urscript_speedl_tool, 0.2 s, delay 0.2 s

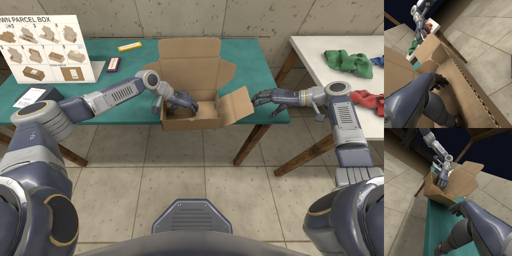R 307 529 422, -38 91 13, -86 -40 30, 90, tips 15 -5 125, 21 100 126, 4 101 125, -13 101 122, -28 100 104. L -39 571 437, 1 99 11, -100 1 -4, 85, tips 15 3 124, 21 -96 126, 4 -97 125, -13 -97 122, -28 -97 106. Base. Head 0 58. Camera 1368, 0 85 53, 100 0 0

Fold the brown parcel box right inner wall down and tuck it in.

speedl(in_tool([0.014, 0.094, 0.015, -0.39, 0.15, -0.24]), a=5) # right
rq_move(6) # right
set_thumb([0.000, -0.015, -0.001]) # right
set_index([0.000, 0.011, -0.001]) # right
set_middle([0.000, -0.005, 0.001]) # right
set_ring([0.000, 0.000, 0.000]) # right
set_little([0.000, 0.000, 0.000]) # right
speedl(in_tool([-0.002, 0.001, 0.000, 0.00, 0.00, 0.00]), a=5) # left
rq_move(33) # left
set_thumb([-0.003, -0.009, 0.004]) # left
set_index([-0.003, -0.002, 0.000]) # left
set_middle([0.000, 0.005, 0.003]) # left
set_ring([0.000, 0.000, 0.000]) # left
set_little([0.000, 0.000, 0.000]) # left
set_base([0.000, 0.000, 0.00])
set_head([0.00, 0.00])
